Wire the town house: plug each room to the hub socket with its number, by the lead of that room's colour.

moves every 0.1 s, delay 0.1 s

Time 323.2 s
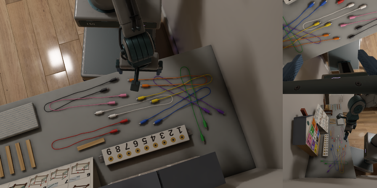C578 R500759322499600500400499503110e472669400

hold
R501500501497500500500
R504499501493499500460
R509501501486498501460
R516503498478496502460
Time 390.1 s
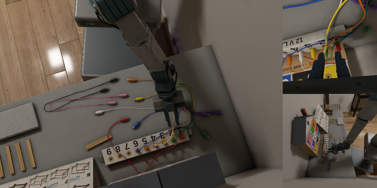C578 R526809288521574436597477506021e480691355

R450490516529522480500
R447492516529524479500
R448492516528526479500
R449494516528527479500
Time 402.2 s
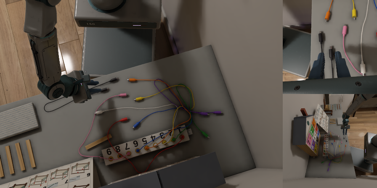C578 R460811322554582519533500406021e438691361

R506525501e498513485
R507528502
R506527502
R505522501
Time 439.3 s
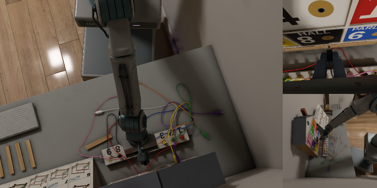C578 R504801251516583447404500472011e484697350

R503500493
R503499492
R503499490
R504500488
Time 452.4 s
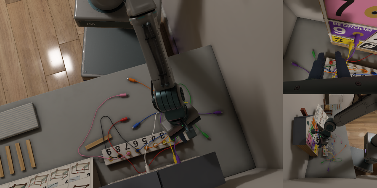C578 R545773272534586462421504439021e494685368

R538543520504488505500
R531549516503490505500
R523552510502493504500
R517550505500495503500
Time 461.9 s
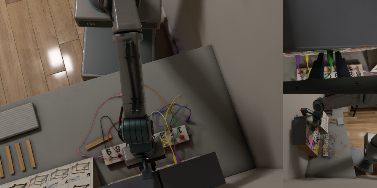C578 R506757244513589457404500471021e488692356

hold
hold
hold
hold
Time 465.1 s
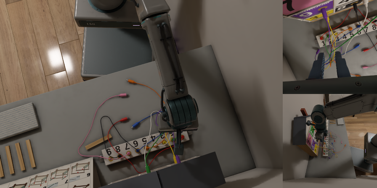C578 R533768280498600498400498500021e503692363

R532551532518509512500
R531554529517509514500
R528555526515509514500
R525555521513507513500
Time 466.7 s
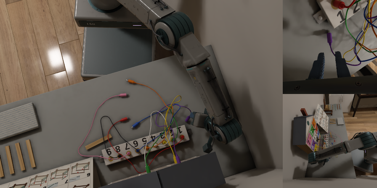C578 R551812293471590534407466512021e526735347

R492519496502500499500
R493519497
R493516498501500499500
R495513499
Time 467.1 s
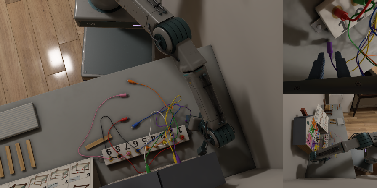C578 R548821292473589536406467511021e525739345

R496511499
R497509500
R497506500
R498504500
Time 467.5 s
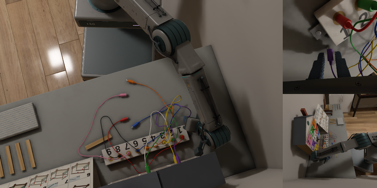C578 R546824292473589536406467511021e524740344

hold
hold
R500500500500500500479
hold
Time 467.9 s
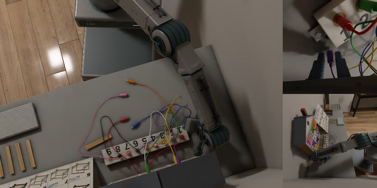C578 R546824292473589536406467511011e524740344

hold
hold
hold
hold
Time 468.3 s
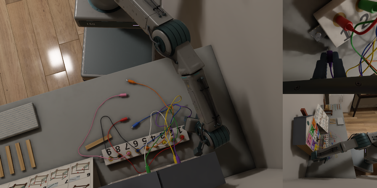C578 R546824292473589536406467511011e524740344

R500496500
R500491501
R500484503500501500500
R500476506500503499500
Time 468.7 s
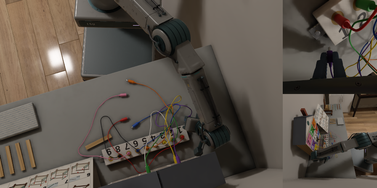C578 R546821293473589536406467511011e524738345

R502466512500507499500
R503459520500511498500
R504453527499515497500e496449525
R503451531498518496500
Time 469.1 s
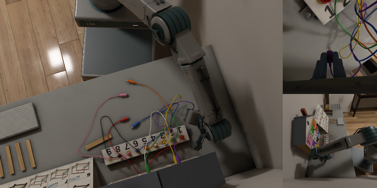C578 R548803301483590539409471528011e523721351

R497455532497520495500
R488462529496522495500
R474472524495523494500
R463480519493524492500
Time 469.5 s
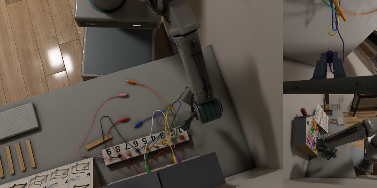C578 R542789313502594535420481557011e515698365

R453489514492526491500
R446495509491527491500
R442499502490529490500
R442500495489530489500
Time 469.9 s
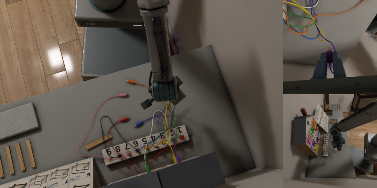C578 R520786316526595515448501585011e497681377

R442501486489532488500
R444503478490533487500
R446504469491534487500e476496496
R447504463491534487500e481502488
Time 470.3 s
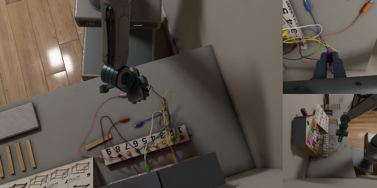C578 R497788306543589485495519598011e483676380

R452505458493535486500e485506481
R457507453494536485500
R466509447495537485500
R474511443496538485500
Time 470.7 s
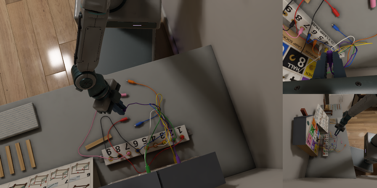C578 R482790290545579459541523588011e478680370

R483512438496538484500
R489513435496537483500e508526465
R493516438497535483500e512529465
R496519445497531485500
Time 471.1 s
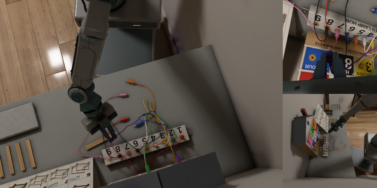C578 R475796265533568434584511554011e479690356

R497523457497524488500
R499526469497517491500
R501526482497510494500
R502524492
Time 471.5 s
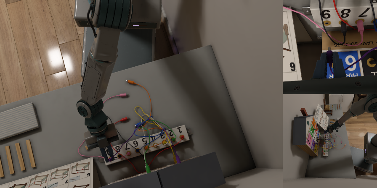C578 R473807251523562424596501529011e483701345

R502518498
R501512499
R501506500
hold
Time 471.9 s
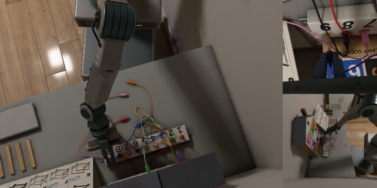C578 R473813251522561424596500528011e484706342

hold
hold
hold
hold
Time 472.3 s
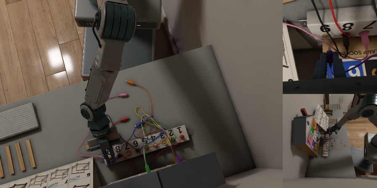C578 R473813251522561424596500529011e484706342

hold
hold
hold
hold
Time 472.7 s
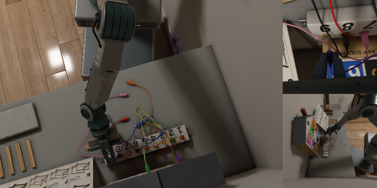C578 R473812251523561424596500529011e484706342

hold
hold
hold
hold
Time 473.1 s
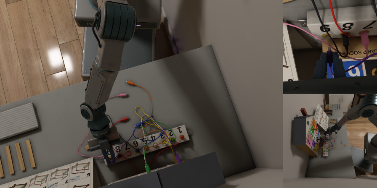C578 R473812251523561424596500529011e484706342

hold
R500502500
R499504500
R498507501
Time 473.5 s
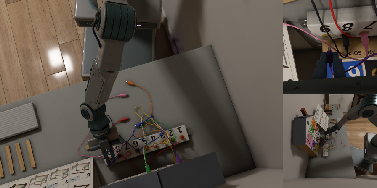C578 R473814251523561424596500529011e485706342

R498508501
R498507502
R498504503
R498502505
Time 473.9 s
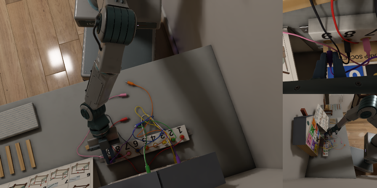C578 R472816252523561424596500529011e485708340

R498501507
R499500506
R499499504
R499500502
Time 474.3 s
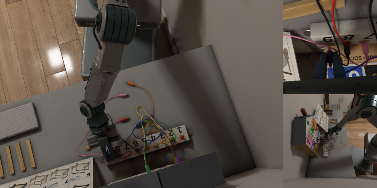C578 R472816254523561424596500529011e485707341

hold
hold
hold
hold
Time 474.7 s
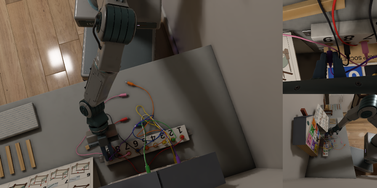C578 R472816254523561424596500529011e485707341

hold
hold
hold
hold
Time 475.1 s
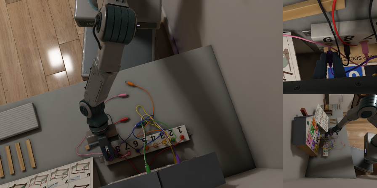C578 R472816254523561424596500529011e485707341

hold
hold
hold
hold
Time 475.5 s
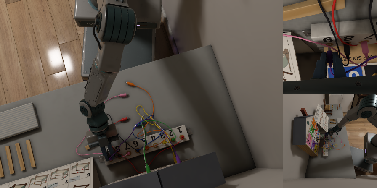C578 R472816254523561424596500529011e485707341

R500500501
R499503501
R499506501
R499510500
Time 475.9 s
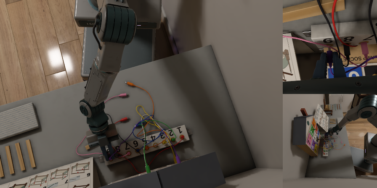C578 R471817254523561424596500529011e485708340

R500511500
R500513500
R500515500
R500513500
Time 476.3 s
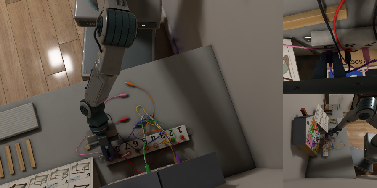C578 R471820254523559423596500529011e485711339

hold
R500507501
R500503501
R500499501
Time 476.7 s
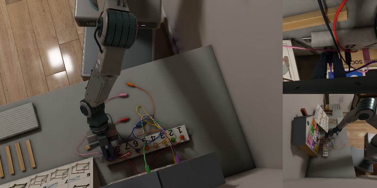C578 R471820254523560423596500529011e485710339

R500496501
hold
hold
hold
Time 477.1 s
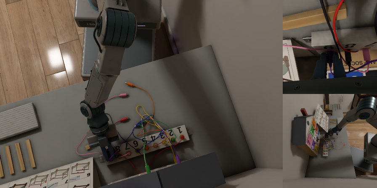C578 R471820254522561424596500528011e485709339

hold
hold
hold
R500497501500500500510
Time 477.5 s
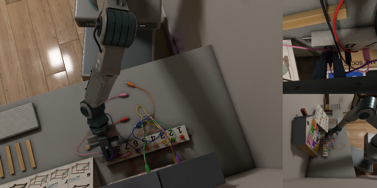C578 R471820254522561424596500528012e485709339

hold
R500499501
hold
hold
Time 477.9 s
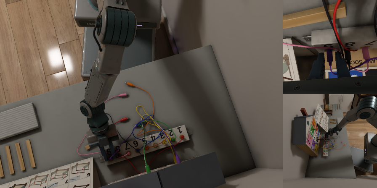C578 R471819254522561424596500528021e485709340

hold
hold
hold
hold
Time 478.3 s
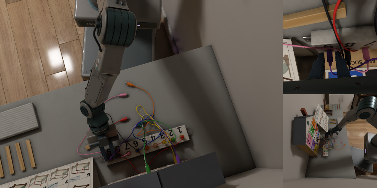C578 R472819254522561424596500528021e485709340

hold
hold
hold
hold
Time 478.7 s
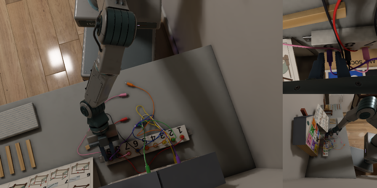C578 R472819254522561424596500528021e485709340

hold
hold
hold
hold
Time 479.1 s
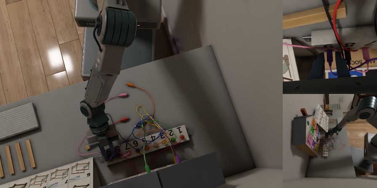C578 R472819254522561424596500528021e485709340

hold
hold
hold
hold
